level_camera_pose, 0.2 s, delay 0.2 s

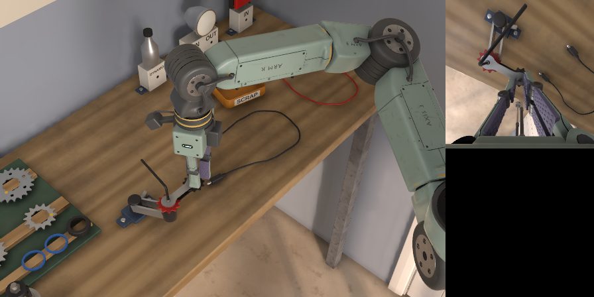R -50 841 732, 0 100 0, 23 0 97, 14. Camera 940, 0 72 69, 100 0 0
R487710433500600500523500597014

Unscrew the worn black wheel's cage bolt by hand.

R486710432500600500592500540014
